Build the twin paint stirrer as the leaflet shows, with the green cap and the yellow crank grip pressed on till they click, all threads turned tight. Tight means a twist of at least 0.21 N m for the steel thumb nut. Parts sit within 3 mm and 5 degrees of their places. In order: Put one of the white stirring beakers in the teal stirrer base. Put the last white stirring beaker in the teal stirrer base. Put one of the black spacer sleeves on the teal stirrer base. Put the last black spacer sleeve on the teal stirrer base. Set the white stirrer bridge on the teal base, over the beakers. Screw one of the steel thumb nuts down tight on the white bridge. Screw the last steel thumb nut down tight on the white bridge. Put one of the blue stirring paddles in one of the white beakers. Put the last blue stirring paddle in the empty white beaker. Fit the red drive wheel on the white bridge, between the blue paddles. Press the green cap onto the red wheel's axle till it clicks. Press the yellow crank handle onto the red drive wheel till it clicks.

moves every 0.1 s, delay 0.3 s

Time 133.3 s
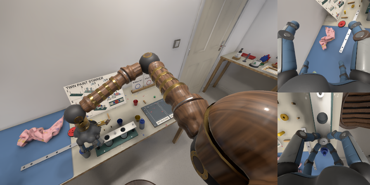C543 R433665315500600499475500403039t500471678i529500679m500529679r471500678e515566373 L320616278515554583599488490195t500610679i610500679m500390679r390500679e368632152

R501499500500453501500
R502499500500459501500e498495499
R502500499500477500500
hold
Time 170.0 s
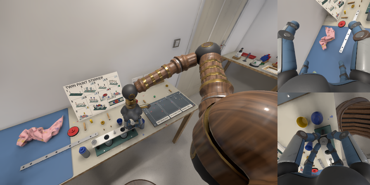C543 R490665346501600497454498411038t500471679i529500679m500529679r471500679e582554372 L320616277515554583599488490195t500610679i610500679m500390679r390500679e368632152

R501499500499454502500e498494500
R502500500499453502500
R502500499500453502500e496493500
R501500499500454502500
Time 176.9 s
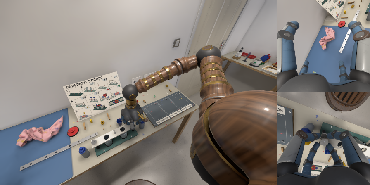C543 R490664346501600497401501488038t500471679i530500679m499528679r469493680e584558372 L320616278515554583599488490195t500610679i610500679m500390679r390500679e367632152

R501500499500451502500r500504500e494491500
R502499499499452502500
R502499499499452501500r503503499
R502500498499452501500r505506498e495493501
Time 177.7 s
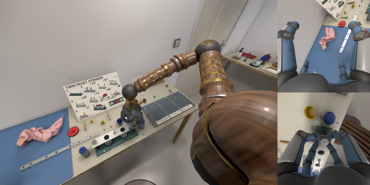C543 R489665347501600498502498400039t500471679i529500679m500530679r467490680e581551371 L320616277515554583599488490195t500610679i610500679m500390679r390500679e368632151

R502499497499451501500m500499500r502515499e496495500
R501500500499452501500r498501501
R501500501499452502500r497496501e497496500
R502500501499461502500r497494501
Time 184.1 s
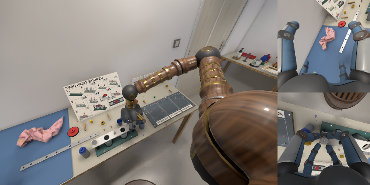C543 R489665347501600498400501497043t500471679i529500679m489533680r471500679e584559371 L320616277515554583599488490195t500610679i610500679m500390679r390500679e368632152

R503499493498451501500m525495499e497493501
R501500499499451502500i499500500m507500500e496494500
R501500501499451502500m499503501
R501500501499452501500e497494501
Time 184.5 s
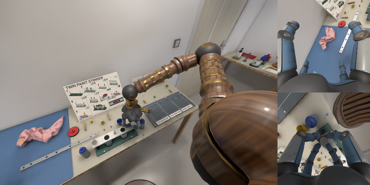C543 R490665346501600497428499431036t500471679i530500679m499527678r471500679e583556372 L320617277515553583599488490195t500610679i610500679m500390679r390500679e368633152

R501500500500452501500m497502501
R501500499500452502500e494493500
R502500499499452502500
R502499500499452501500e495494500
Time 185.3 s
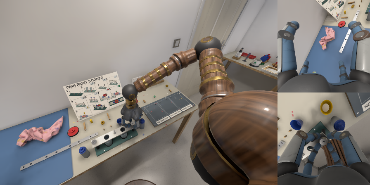C543 R490665347501600497562497422039t500471679i529500679m500529679r471500679e580549372 L320616277515554583599488490195t500610679i610500679m500390679r390500679e368632152

R502499499499462502500
R502500496499480501500t500505498
R503500493t500507497
Rt500508496
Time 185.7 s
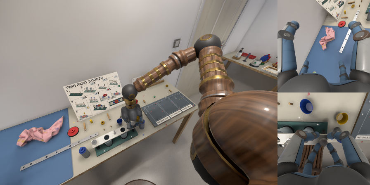C543 R489665347501600498598498481044t500466681i529500679m500529679r471500679e579547371 L320617277515554583599488490195t500610679i610500679m500390679r390500679e368633152

Rt500509496r503500499
R503500491499500500500t500506497i495500500m500495500r502500499
R504500487499504500500t500505498
R505499485498509500500i495500500m500495500
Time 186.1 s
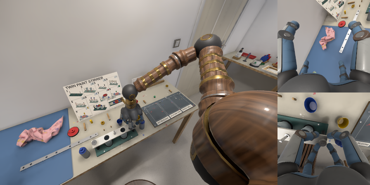C543 R489665348501600498599499490045t500465681i529500679m500529679r469500680e579546371 L320617277515554583599488490195t500610679i610500679m500390679r390500679e369633151

R504500487497515499500t500505498i494500500m500495500e499503501
R503500489498524499500i494500500m500495500e498504501
R502500492499535499500i494500499m500495500e500507501
R502501495499544499500i498502499m500495500e501509501
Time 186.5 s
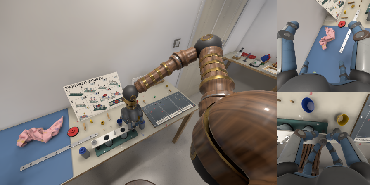C543 R490665346500600499597499477043t500462681i524500679m500524679r470500679e579547371 L320617277515554583599488490195t500610679i610500679m500390679r390500679e369633151

R502502498498548499500t500502499m500495500e503510501
R502501499499548499500m500494500
R501500499500548498500m500494500
R501500499500548498500i498500499m500494500e501509501
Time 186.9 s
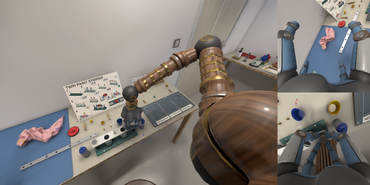C543 R490665345501600498570498429031t500468679i526498681m500519679r470500679e579548372 L320616277515553583599488490195t500610679i610500679m500390679r390500679e368632152

R501500499500548498500t500503499i495500498m500497498r502500499
R502500499501548499500t500509496i489500494m499490493r509500496e502508500
R502500499501548499500t500514494i484500491m499484489r515500493
R501500500501548499500t500512495i485500492m499482489r515500493e503507501
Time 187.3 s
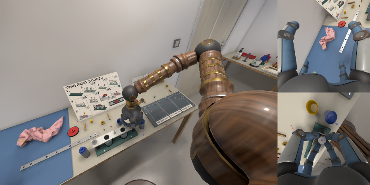C543 R490665344501600497504497400029t500465680i523500679m501514680r471500679e581552372 L320616277515554583599488490195t500610679i610500679m500390679r390500679e368632152

R501499501500548498500i490500495m498483489r514499493
R502499501500548498500r514497493
R503499501501548498500t500507497m497482489r515496493e505509500
R504499501501548498500t500506497i492501495m497484490
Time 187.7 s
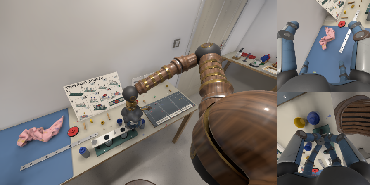C543 R490666344501600497436498423020t500473677i514500675m502512678r475502677e583556372 L320617278515553583599488490195t500610679i610500679m500390679r390500679e368633152

R505499500501549498500r515494492e504506500
R506499500500549498500i492502495e503508499
R507499499500548498500m496483490r515491493e505508499
R507499498500548498500t500506497i491499494m498482489r514494493e505509499
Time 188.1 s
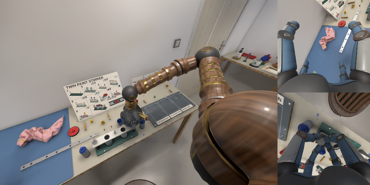C543 R489665344501600497401500485020t500474677i514501675m502513678r475505677e585560372 L320616277515554583599488490195t500610679i610500679m500390679r390500679e369632152

R508500498500548497500e502512499
R508500497500549497500m497481489e503511499 Le498500501
R508500496500549497500t500504498e504512500
R508500495500548498500e503512500
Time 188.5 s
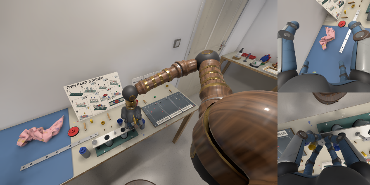C543 R489665345500600497417501555019t500476676i514502675m503515679r475508677e586563371 L320616277515554583599488490195t500610679i610500679m500390679r390500679e369632151

R508500494500548498500i489498494e503511499
R508500493499548497500r512490494e502513499
R508500492499548497500e502514499
R507500492499548498500e502514498
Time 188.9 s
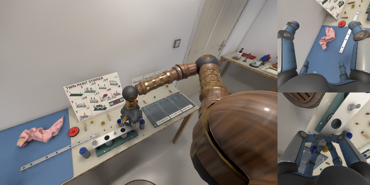C543 R489665345500600498475502597018t500478675i516502675m508515679r477510676e588569370 L320617277515554583599488490195t500610679i610500679m500390679r390500679e369632151

R506500491499548498500e503513499
R505500490499547498500r510492495e500514499
R504500490499532498500e499510500
Re497507500
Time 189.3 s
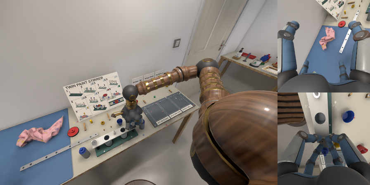C543 R490665346500600498547502588019t500477675i518503677m510516679r478508676e590574369 L320617277515554583599488490195t500610679i610500679m500390679r390500679e369633151

hold
hold
R502501490498495500500t500503498i487497493m492483490r508496496
R501501490498490500500t500501499i494499497m496493496r503498498
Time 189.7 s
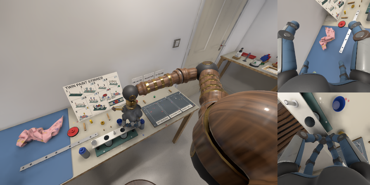C543 R490665346501600498576501564020t500476675i519503677m510516679r479506675e590578369 L320617277515554583599488490195t500610679i610500679m500390679r390500679e369633151

R501501490498484500500t500499500i500499500m500501500r499500500
R501501491498477500500t500499500i501499500e495493503
R501501493499465501500t500498500i500497499m499499499r497500500e495489503
R501502495498455501500m498498499e495490502
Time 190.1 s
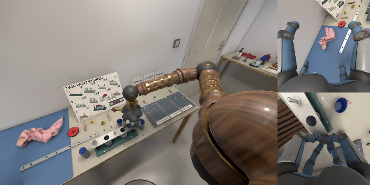C543 R490665346501600498570501571022t500476675i521506677m511518680r479506675e590578369 L320617277515554583599488490195t500610679i610500679m500390679r390500679e368633151

R501502496498452501500t500500501i497496498r499500500e496490502
R501503497498452501500t500502500i496495498m497494497e496492502
R501502496498452501500t500503500m498493497
R501502496498451501500e495491502
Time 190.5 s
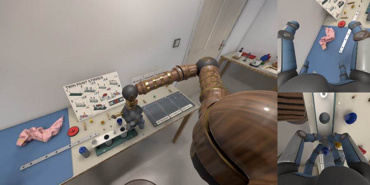C543 R490665345501600498523502597030t500475675i525506678m512524681r477506675e588573370 L320616277515553583599488490195t500610679i610500679m500390679r390500679e368633152

R502502497498451502500i497499499m501491497r501500500e497488501
R502502497498452501500i499501500m502490496r502500500
R501502497498452501500i500501501m502489496r503500500
R501502497498452501500m503489495r504500499e495492501
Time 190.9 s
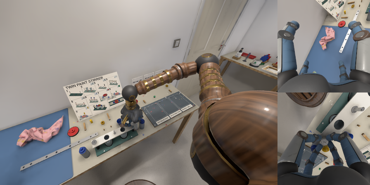C543 R490665345501600498454502589027t500477675i522502677m508524681r475506676e587568371 L320617277515554583599488490195t500610679i610500679m500390679r390500679e368632152

R502502497499452501500i501501500r506499498
R502501497499452501500r507499497e495492501
R503500497499452501500
R502500498499453502500m499499500r509500496e497488501
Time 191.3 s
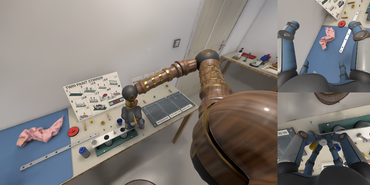C543 R489664345501600498407502537021t500477675i522503678m509518679r474507677e585562371 L320615277515554583599488490195t500610679i610500679m500390679r390500679e368631152

R501500498499453502500m499502501
R501500498499452501500m499503501r510500495
R501500498499452501500m499503501r511501495
R501499497499452501500t500502499r511501495e494491501
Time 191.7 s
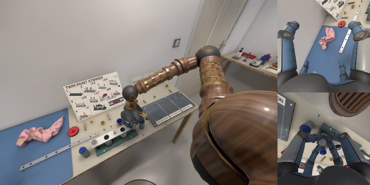C543 R490665345501600497405500468019t500477676i523503677m511516678r473505677e584559372 L320616277515553583599488490195t500610679i610500679m500390679r390500679e368633152

R501499497499452502500t500503499r510501495
R501500497499452502500t500505498r510500495e495491500
R501500498499452502500
R501500498499452502500t500507497r507499496
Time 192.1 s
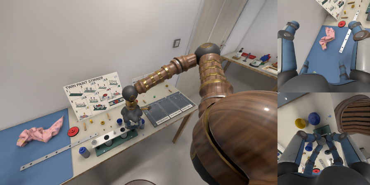C543 R490665345502600497449498414025t500474677i523503677m510519679r477506676e582556372 L320616277515554583599488490195t500610679i610500679m500390679r390500679e368632152

R501500497499452502500t500508497r505498497e494493500
R501500497499452501500t500509496r503498498
R501500497499452501500r501497499
R501500497499453502500t500510495i499500500r500497500e496495500
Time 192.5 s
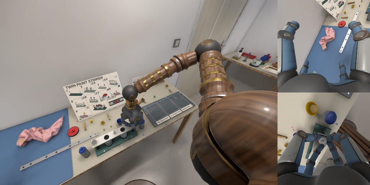C543 R490665345501600497518497402026t500474677i523503677m510519679r482508673e581552372 L320616277515554583599488490195t500610679i610500679m500390679r390500679e368632152

R501500497499466502500t500510495r498497501
R501500496499485501500t500510495i497499499r497497502
Rr497497502
R502500497t500510495i495499498m500499500r497499502
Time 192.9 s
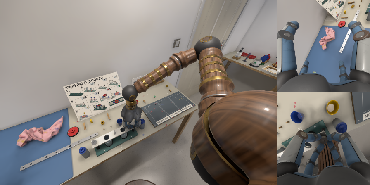C543 R490665345501600497576497435024t500475677i525504678m510519679r483507672e579549371 L320616277515554583599488490195t500610679i610500679m500390679r390500679e368632152

Rt500501500i498496500m493498500r492495505
R502500499500502500500t500496502i500496500m490498500r496496505
R502500502500506500500t500495502r499497503
R502500503500512500500r503499501
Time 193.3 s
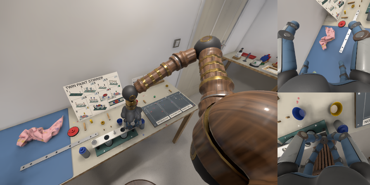C543 R490665345501600497580498440024t500477676i526504679m510520679r479504675e579548371 L320616277515554583599488490195t500610679i610500679m500390679r390500679e368632151

R501500502500519500500t500498501r506500500
R500500501500528499500e499503501
R500500501500537499500i499500499m498496498r502500499
R501500501501542499500t500510495i486500493m498483490r515499491
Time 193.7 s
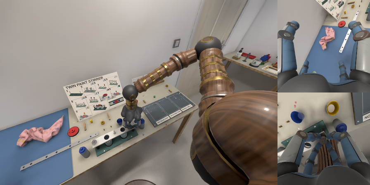C543 R490665346501600497570497429028t500472678i526500679m501519680r477500679e580549372 L320616277515553583599488490195t500610679i610500679m500390679r390500679e368632152

R501500501501543499500t500519490i474500485m498470481r527499483e500505500
R501500501501543498500t500522488i469500481m498464475r534499477
R502499501501543498500
R502499501501543499500t500519489r532499478e502506500
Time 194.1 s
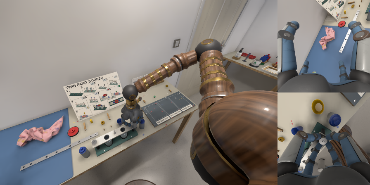C543 R490665346501600497521497402024t500474677i522500677m502518679r479501679e581551372 L320616278515554583599488490195t500610679i610500679m500390679r390500679e368632152

R503499501501543499500
R503499501501538498500
R503499501500530498500e501503501
R503499501500526499500
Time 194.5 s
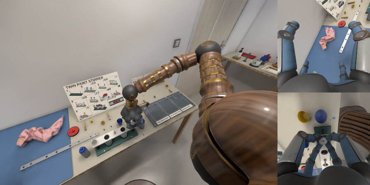C543 R490665346501600497457497410022t500475677i521501676m502517679r480501678e582554372 L320616278515554583599488490195t500610679i610500679m500390679r390500679e368632152

R504499501501525499500
R504499500501525499500
R504499500500525498500e501502501
R504499500500525498500e500501501
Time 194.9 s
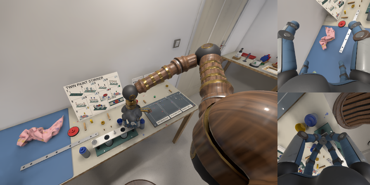C543 R489665346500600497421498438022t500475677i521501677m503517679r480501678e583556372 L320616277515554583599488490195t500610679i610500679m500390679r390500679e368632152

R505499500500525498500i472498482m496466477e499502500
R505499499500525498500
R505499499500526498500
R505499499500526498500
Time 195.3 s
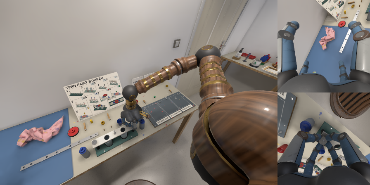C543 R489665346500600497404499472022t500475677i521501677m503517678r480502678e584558372 L320617277515554583599488490195t500610679i610500679m500390679r390500679e369632152

R505499499500525498500
R505499498500520498500e499500501
R505499498500513499500i471498481m493467477
R505499498500509499500
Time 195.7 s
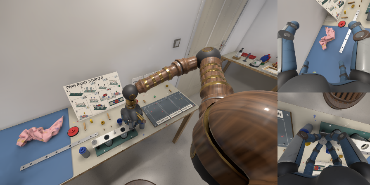C543 R489665346500600497401500511022t500475677i521500677m504517678r480502678e585560371 L320616277515554583599488490195t500610679i610500679m500390679r390500679e368632151

R505499498500508498500
R505499498500508498500
R505499498499508499500m492467477r532497478
R505499498499508499500
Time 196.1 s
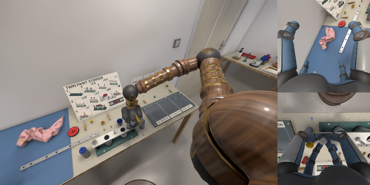C543 R489665346500600497405500530022t500475677i521500677m504517678r480502678e586561371 L320616277515554583599488490195t500610679i610500679m500390679r390500679e369632151

R505499497500508498500
R505499497500508498500m491467478r531496479
R505499497499508499500
R505499497499509499500
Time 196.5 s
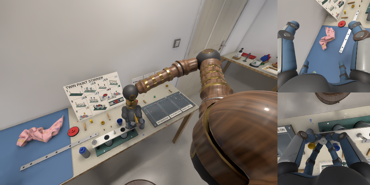C543 R489665346500600497409501542022t500475677i521500677m504517678r480502678e586562371 L320616277515554583599488490195t500610679i610500679m500390679r390500679e368632151

R505499497499509498500
R505499497499513498500e497499501
R505499497499520498500e498499501
R505499497500524498500
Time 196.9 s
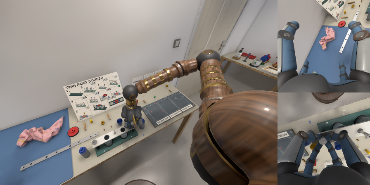C543 R489665346500600498416501554022t500475677i521501677m503517678r480501678e587563371 L320616277515554583599488490195t500610679i610500679m500390679r390500679e368632151

R505499496500525498500
R504499496499525499500
R504499496499525499500t500520488i472497481m491468478r532498478
R504499496499525498500e499504500
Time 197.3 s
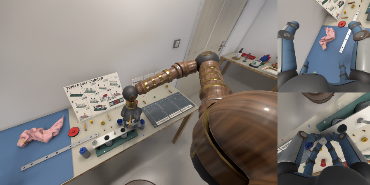C543 R489667347500600498436502577022t500475677i521501677m503517678r480501678e586565371 L320618277515554583599488490195t500610679i610500679m500390679r390500679e369633151

R504499496499525498500e499501501
R503499495499525498500
R503499495499525499500i472499482m497467477r532499479
R503499495499525499500
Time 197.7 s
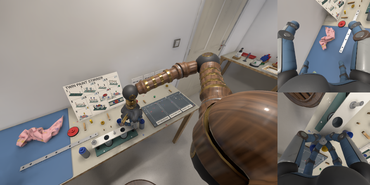C543 R489664347500600498469502595022t500475677i521500676m504516678r480501678e587566371 L320616277515554583599488490195t500610679i610500679m500390679r390500679e368631151

R503499495499525499500e500506500
R502499495499525499500e499506500
R501499495499525499500e500508500
R501499496499524500500e501508499
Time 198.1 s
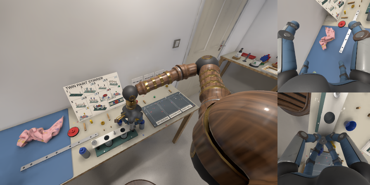C543 R490666347501600498507502600022t500475677i521501676m504516678r480501678e588570370 L320617277515554583599488490195t500610679i610500679m500390679r390500679e369633151

R501499496499524500500e501507499
R500499496499525499500i473496482m493467477e500507501
R500499496499525499500e499508500
R500498496499517500500e500506499
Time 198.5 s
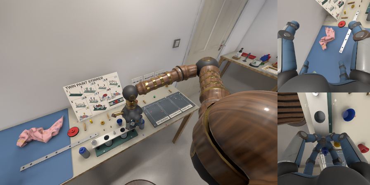C543 R490666347501600498544501590022t500475677i520503676m505516678r481501678e588572370 L320617277515554583599488490195t500610679i610500679m500390679r390500679e368633151

R500499496499507501500e500503499
Re499502500
Ri473494483
hold
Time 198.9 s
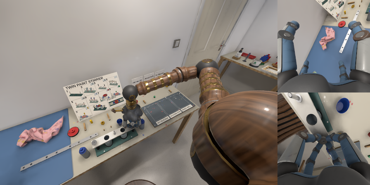C543 R490666347501600497569501573022t500475677i520503676m504516678r481501678e589575370 L320617277515554583599488490195t500610679i610500679m500390679r390500679e368633151

Rt500518489i475496484m496470480r528498481
R498499496499496500500t500508496i488497494m497486493r514499493
R497499496499493500500t500499500i500500501m500500501r500501500
R497499496499487501500i501500500m500501500r499500500
